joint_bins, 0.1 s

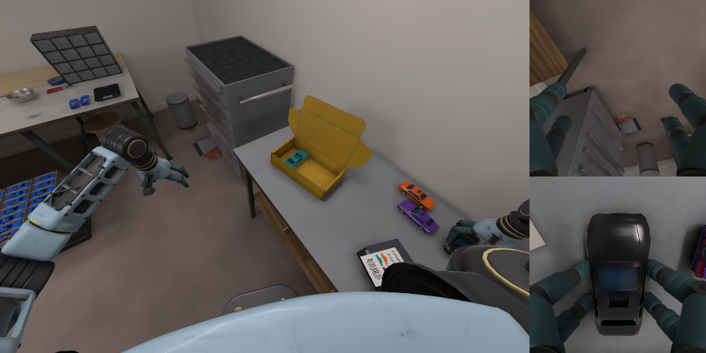R joints 58 108 -109 74 120 -47 -67, 153 -694 23, 0 0 -100, 94 33 0, 44, tips 19 -29 130, 19 31 131, -19 31 131, -19 -30 130. L joints 47 41 -46 96 53 -94 -55, 536 230 122, 19 -1 -98, 5 100 0, 95, tips 18 56 131, 19 -56 131, -19 -56 131, -19 56 131. Torso joints 729. Base. Head -12 53. Camera 125 -18 621, 59 -13 -80, -21 -98 0

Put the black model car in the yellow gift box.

127 130 131 130 126 126 129 68 128 128 128 128 128 128 128 128 128 128 128 128 128 128 128 128 128 128 128 218 128 128 128 128 128 128 128 128 128 128 128 128 128 128 128 128 128 128
